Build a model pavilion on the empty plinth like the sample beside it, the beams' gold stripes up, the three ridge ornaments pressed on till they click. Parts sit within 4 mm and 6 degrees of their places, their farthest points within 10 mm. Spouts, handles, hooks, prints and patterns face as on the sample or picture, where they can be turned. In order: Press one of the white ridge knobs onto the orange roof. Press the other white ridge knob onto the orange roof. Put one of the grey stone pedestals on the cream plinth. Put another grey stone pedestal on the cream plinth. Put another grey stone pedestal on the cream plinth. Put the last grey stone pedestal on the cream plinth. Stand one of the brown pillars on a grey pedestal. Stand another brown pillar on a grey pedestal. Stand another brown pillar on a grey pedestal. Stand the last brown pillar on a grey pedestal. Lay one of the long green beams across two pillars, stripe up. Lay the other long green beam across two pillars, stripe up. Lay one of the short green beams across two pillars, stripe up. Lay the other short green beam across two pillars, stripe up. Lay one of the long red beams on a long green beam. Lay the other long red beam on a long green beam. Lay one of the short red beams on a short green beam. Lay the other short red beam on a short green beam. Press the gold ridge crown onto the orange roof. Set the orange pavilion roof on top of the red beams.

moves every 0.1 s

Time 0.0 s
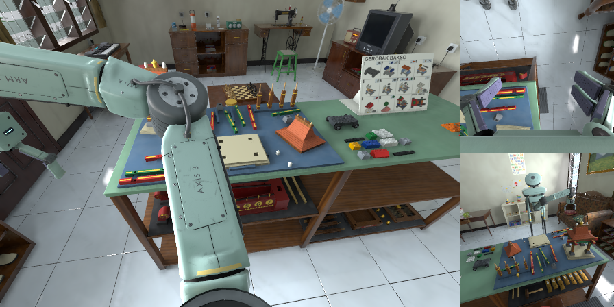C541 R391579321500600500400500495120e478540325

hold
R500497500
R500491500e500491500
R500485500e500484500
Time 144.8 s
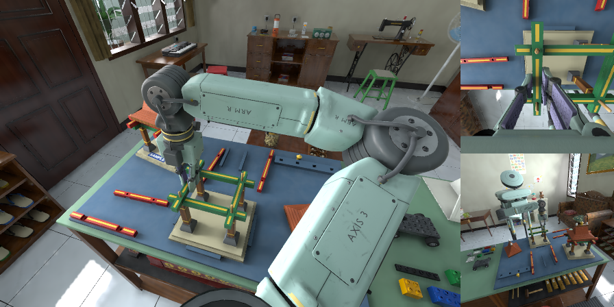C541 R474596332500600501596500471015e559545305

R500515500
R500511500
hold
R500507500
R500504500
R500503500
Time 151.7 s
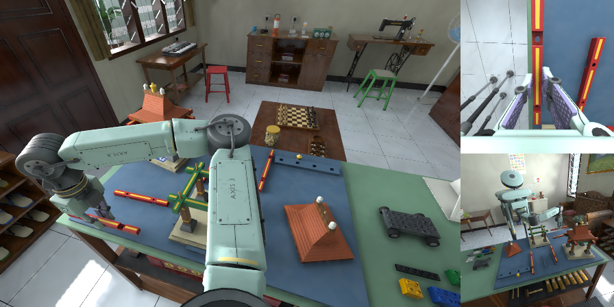C541 R412622320499600501526499597015e500565336

R538466484499501499500
R539466486
R540466487
R541465488
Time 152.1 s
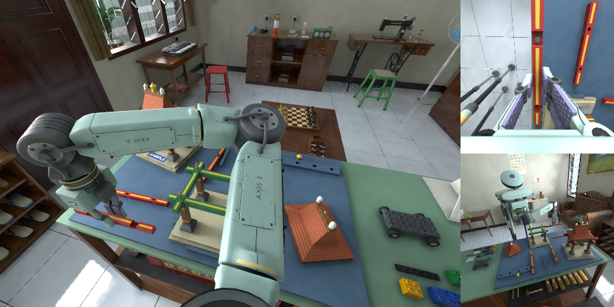C541 R429607314499600501527500596015e515558333

R541465490
R542465492
R542465494e539484482
R542467496e541479476
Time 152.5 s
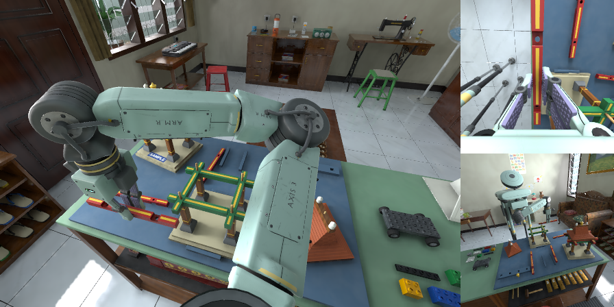C541 R446592311499600501527500596015e532552327

R542472498
R543477500
R547478503499500499500e544492468
R549479505e545490462
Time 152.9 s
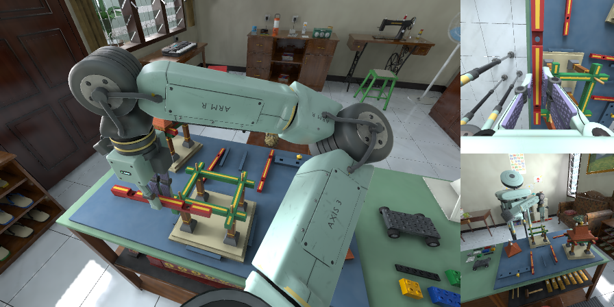C541 R466582311499600500527500596015e550548315

R548480507e542490458
R544486509e536498463
R537497509e528500467
R527508508e522501473
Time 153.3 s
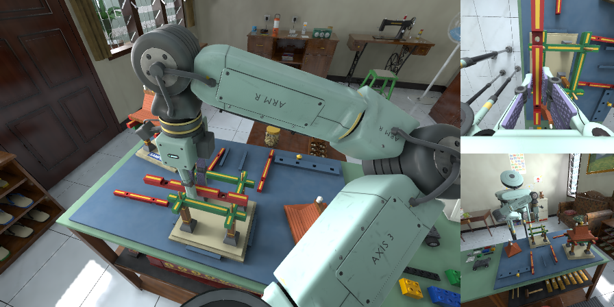C541 R483578314499600500527500596015e566547299

R516516505
R507516503
R503510501
hold
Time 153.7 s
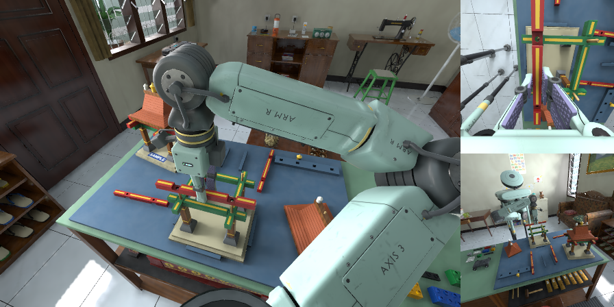C541 R486584315500600500527500596015e570550295

hold
hold
R499504501500502500500
R499508501500503501500
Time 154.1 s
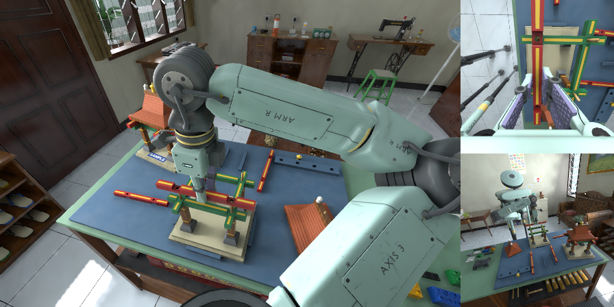C541 R486585316500600500528500596015e570550295

R500510501
R500511500
R500514500
R500518500
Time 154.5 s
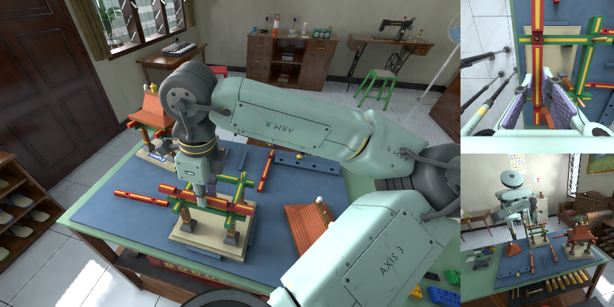C541 R486590316498600500529500596015e571552295

R500519500
R500516500
R500510499
R500508500
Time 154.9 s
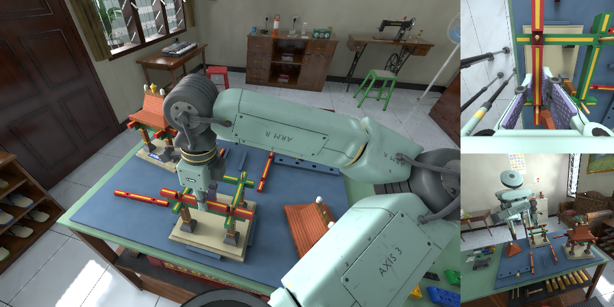C541 R486593316498600501529500596015e572555295

R500505500
R500503500
R500502500
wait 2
R500502500500500499517
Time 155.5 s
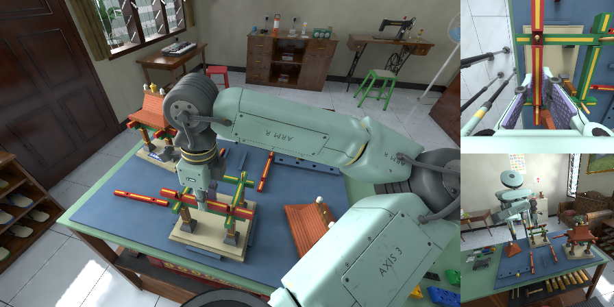C541 R486593316498600500529500596015e572554295

hold
hold
hold
hold
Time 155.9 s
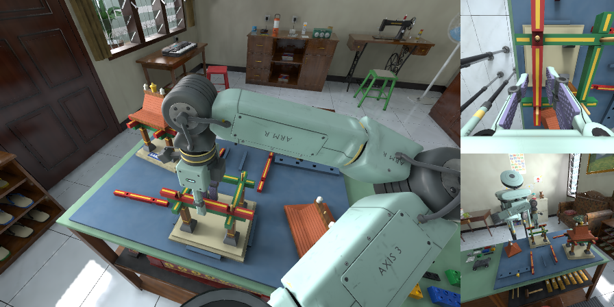C541 R486594316499600500529500596032e572554295

hold
R501494500
R501483500
R502476505500497500500e497484495
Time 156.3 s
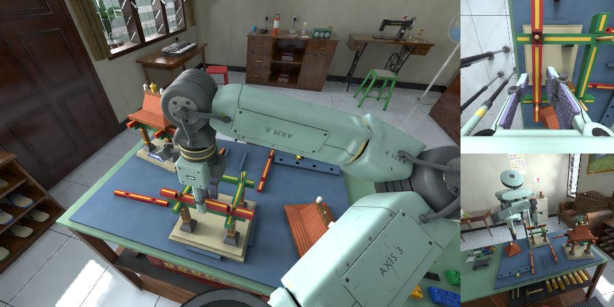C541 R486592316499600500529500596032e571553294

R503477513499493500500e496479493
R507483522499488500500e497489498
R510494530500484500500e498497501
R512503534501482500500e498501502
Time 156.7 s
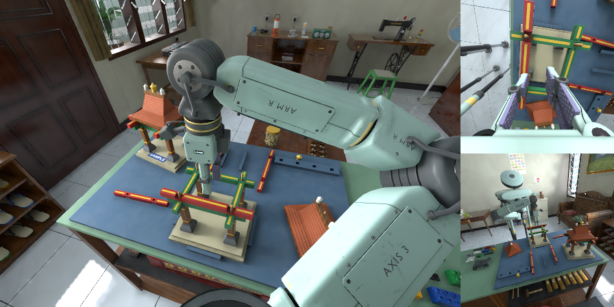C541 R489584325499600499513501599032e570548293

R513505534501481500500e499505504
R514506533501481500500e499502502
R516506535501481500500e499502502
R518506533501481499500e499502502
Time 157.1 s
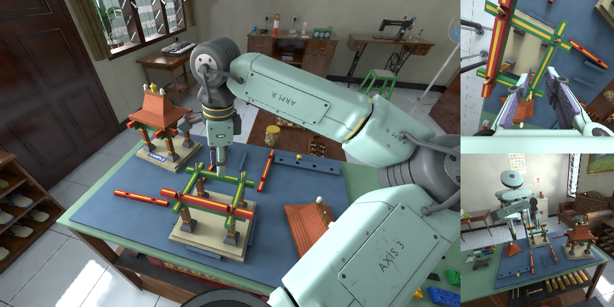C541 R495586339499600500485500599032e570549294

R519506532501481499500e499498500
R519508531501482500500e500503502
R520511530501482500500e501511505
R521518528500482500500e501508503
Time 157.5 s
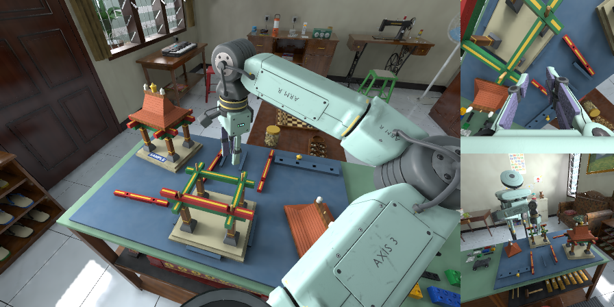C541 R504589353499600500459500591032e570551296

R522525527500482500500e502505500
R524528527501481499500
R526529527501481499500
R527530527501481500500
